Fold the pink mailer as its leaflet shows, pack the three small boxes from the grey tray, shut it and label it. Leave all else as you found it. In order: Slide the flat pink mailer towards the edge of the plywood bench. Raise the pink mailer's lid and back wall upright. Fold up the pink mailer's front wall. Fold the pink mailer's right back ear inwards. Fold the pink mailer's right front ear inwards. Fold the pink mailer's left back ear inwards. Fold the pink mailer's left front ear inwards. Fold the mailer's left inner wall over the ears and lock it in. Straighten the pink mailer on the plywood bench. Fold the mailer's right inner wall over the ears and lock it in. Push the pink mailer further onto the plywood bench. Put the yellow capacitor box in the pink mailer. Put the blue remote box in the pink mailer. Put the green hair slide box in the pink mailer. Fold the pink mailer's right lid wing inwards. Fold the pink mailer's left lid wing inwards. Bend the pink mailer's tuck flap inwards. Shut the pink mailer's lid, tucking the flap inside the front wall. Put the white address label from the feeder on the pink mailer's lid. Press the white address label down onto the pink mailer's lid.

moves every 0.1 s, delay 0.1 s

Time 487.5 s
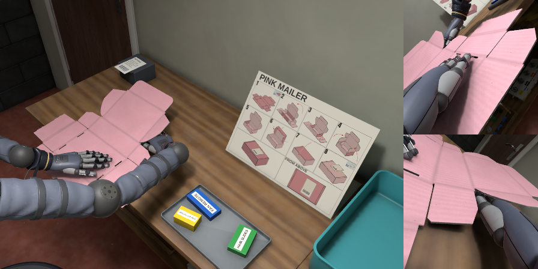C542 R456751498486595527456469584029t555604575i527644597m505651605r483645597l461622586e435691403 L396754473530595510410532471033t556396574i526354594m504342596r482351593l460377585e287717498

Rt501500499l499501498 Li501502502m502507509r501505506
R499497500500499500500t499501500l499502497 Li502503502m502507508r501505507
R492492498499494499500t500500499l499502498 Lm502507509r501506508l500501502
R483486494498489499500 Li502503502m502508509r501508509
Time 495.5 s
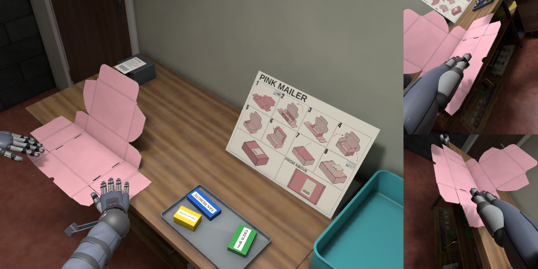C542 R432733421494597525476474594030t556603575i527644597m505654602r483645597l460623585e420672314 L340733473514599502402514487029t556396574i527357597m505347602r482355597l460377585e233683493

Lt504573543i498528522m501531520r506588509l510558517
Lt463590542i498528518m501540517r507592470l517580488
Lt440578524i499518510r505560449l515563462
Lt451546507i499511505m501516503r502520461l512527462
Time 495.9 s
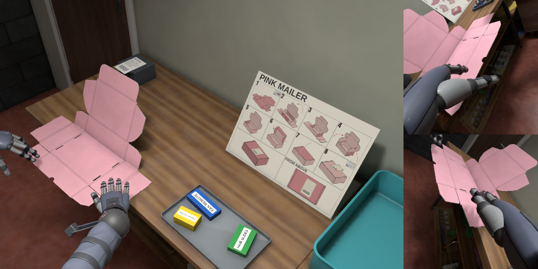C542 R432733421494597525476474594030t556603575i527644597m505654602r483645597l460623585e420672314 L340733473514599502402514487068t567464617i524384620m506378622r488440608l466434602e233683493

Lt475522497r501503486l505503479
Lt491508498i500502501r500501494l501501494
R493502497500504500500 L507499504501503500500t496493500i500507501m500508500r500500496l501500496
R479506492499511500500 L522498514503510501500t498485501i500512501m500512500r500500497
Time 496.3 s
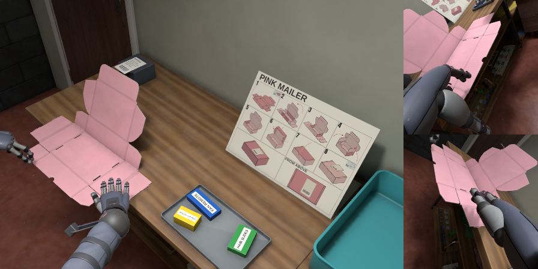C542 R432733421494597525476474594030t556603575i527644597m505654602r483645597l460623585e420672314 L341733474514599502402514487096t517511623i524394624m507394625r490460569l478461562e233683493

R471508489499515499500 L531498519504514501500t499487501i500512500m500512500
R474507490501513500500 L528498517504512501500t500491500i500507499m500512500
R478505492501511501500 L522498513504510501500t500494500i500508499m500512500
R480505493500510500500 L519498512503509501500t500498499i500512500m500512500
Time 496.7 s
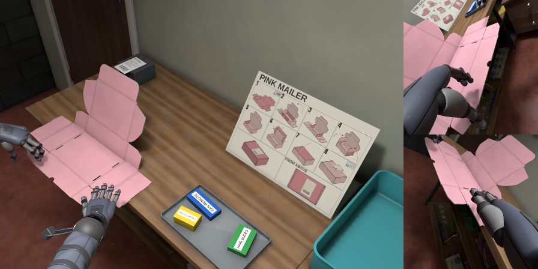C542 R423736417499597525493475596030t556603575i527644597m505654602r483645597l460623585e419666308 L351732480513599505401513504075t515497626i523408625m506407625r490460566l479461560e243683497

R479504493500510500500e491507490 L520498512503509501500t500499498i500512500m500511500
R478505492500511500500e488513488 L522498513503509500500t500492499i500505500m500505500
R478507492500511500500e487516488 L523498514503510500500i500504500m500504500
R475509493500512500500 L525498516504512501500t500499500i500502500
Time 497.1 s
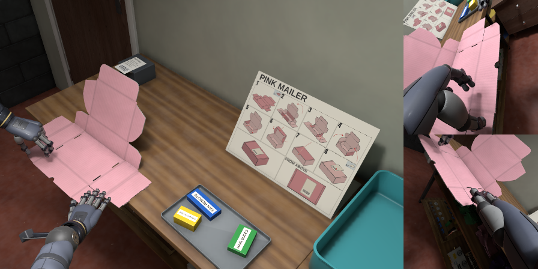C542 R414738414501597525506475597030t556603575i527644597m505654602r483645597l460623585e415668304 L359731485512599507402511517059t515494625i523420625m506420625r490460566l479461560e252681500

R465515494500513500500 L532497520505514501500t500489499i500510499m500509498r500500498l500500498
R457521496500512499500e464552491 L536498522505516501500t500496500i500501500m500501500r500499500l500499500
R456527501500507499500 L537498523506517502500t500486499i500505500m500505499r500500499l500500499
R458530508 L537499521506517501500t500501500i500496500m500496501r500500501l500500501
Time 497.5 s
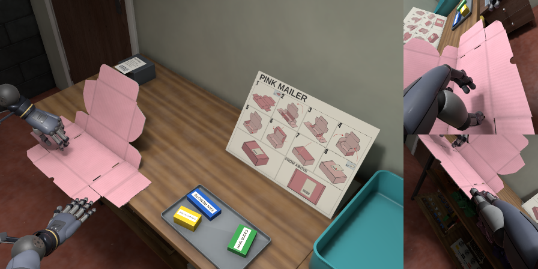C542 R401743411506597525524474594030t556603575i527644597m505654602r483645597l460623585e404684299 L372730493513599511407508536043t515484624i523426625m506426625r490460565l479461559e267679502

R459530516 L537503517505515501500
R461526522 L531510510504511501500
R464520529 L521517501503506500500
R466517533 L511521495
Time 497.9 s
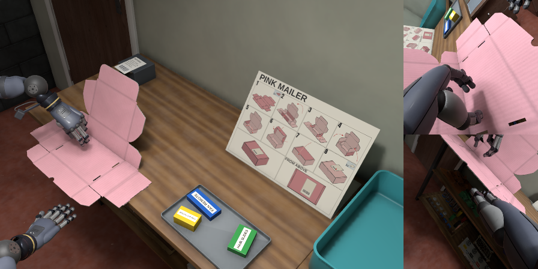C542 R381757417507597524527474593030t556603575i527644597m505654602r483645597l460623585e388705304 L389732501513598515419502559044t515483624i524423625m506423625r490460566l478461560e287679499

R467516535e473533534 L504520496
R472511537e477528536 L500514500
R482502541e485523540 L499510501
R490496543e491518542 Li500499501
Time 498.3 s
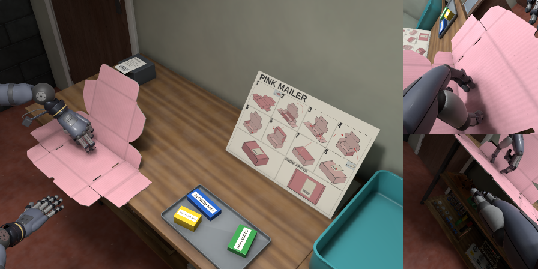C542 R367763432508597524527474593030t556603575i527644597m505654602r483645597l460623585e376720319 L392738500515598516420502560045t515483624i523423625m506423625r490460566l478461560e291682496

R492492542e494514541
R490488535 Lt500500501i501498501
R487482521
R487482509
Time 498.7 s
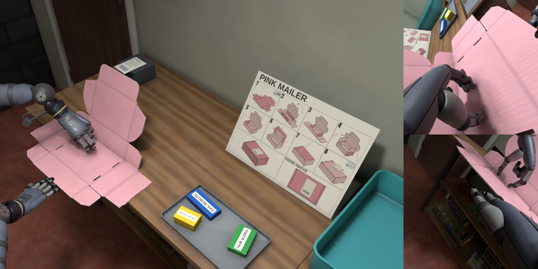C542 R363761448508597524527474593030t556603575i527644597m505654602r483645597l460623585e372727337 L393738500515598516420503560045t515484624i523424625m506423625r490460566l478461560e291682496

R493489504 Li501497501
L498510501
hold
hold
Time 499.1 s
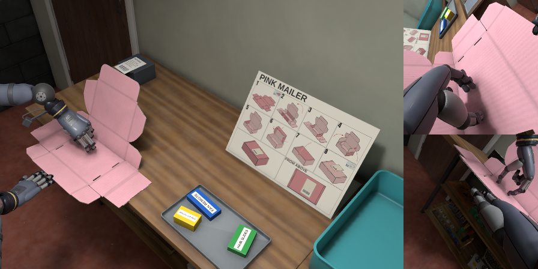C542 R358755451507597524528475593030t556603575i527644597m505653602r481644599l460623586e370728340 L393738500515598516420502560045t515484625i524424625m506423625r490460566l478461560e291682496

R502486503r502502497 Lt501500500i501496501
R504474505
R507471509r502503496 Li501495501
R511474513m499501498
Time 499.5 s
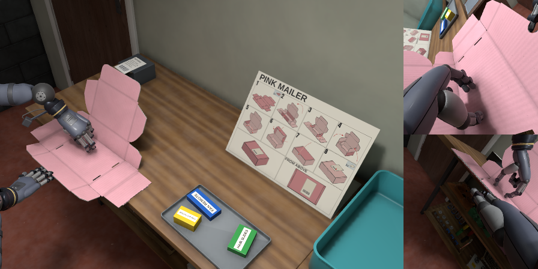C542 R359752452507597524528475593030t556603575i527644597m505653603r481642600l460623586e370728342 L393738500515598516420503560045t515484625i524424625m506423625r490460566l478461560e291682497

R515480517r502506494
R519485521m499503496r501507493 Li501494501
R522493523m499503497r501507492e515496520
R522499524r499508490e514495518
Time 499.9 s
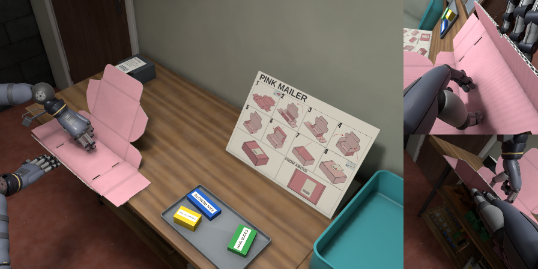C542 R364742458507597524527475593029t556603575i527644597m505651604r484641603l460623586e374728351 L393737500516598516420503560045t514483625i523424626m506423625r490460566l478461560e291682496

R520506520m498502497r497506492e509496513 Lt503501500i502494500
R517512516m498504496r498502497e505497508
R513515513r498500499e504499506
R510515510r499499501 Li502494500
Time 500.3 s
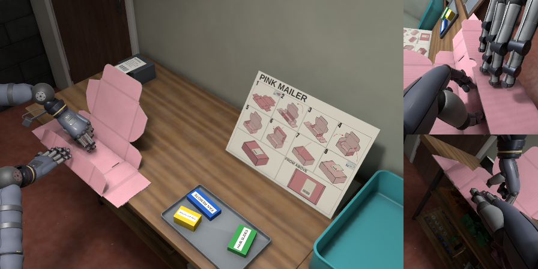C542 R371743467507597525526474593030t556603575i527644597m506652602r483646596l460623586e378726357 L392738500516598516420503560045t514483624i523423625m506423625r490460566l478461560e291682496

R507511505m497502498
hold
Rm497502498r498500499 Lt504501500i503496501
Rm497501498
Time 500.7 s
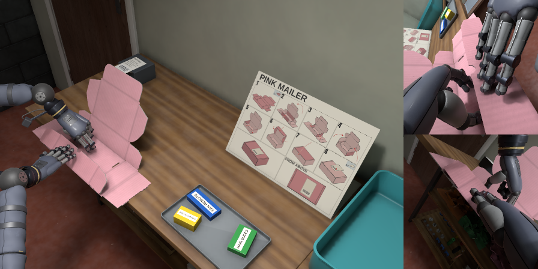C542 R373745469509596528526471592031t556603575i527644597m505656599r484645598l460623586e379726357 L392738500515597516420503560046t514483624i523422625m506423625r490460566l478461560e291682496

R504508501m497500499r497500498
Rm498500500r497500498 Lt503501500
Rm498499500r496500497
R504508501
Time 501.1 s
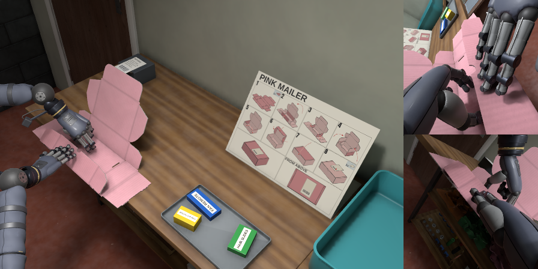C542 R373745469509596528526470592031t556603575i527644597m504656600r484645598l460623586e379726357 L393738500516597516420503560046t515484624i524422625m506423625r490460566l478461560e291682496

Rr496500497 Li502497501
R503506500m498499501r496501497
R498499494m498498501r497500500
R492492488m498499500
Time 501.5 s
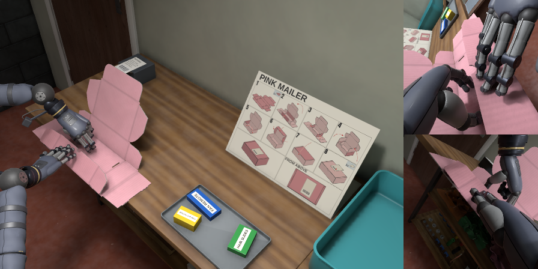C542 R373745469509596528526471592031t556603575i527644597m504656600r481646594l460623586e379726357 L393738500516597516420503560047t516484624i524422626m506423625r490460566l478461560e291682496

R486490482m498498501r501501500 Lt501500501
R483491477m499500498r503499503
R484493472m501502497 Lt501499501
R489493467m502503496 Li501497500
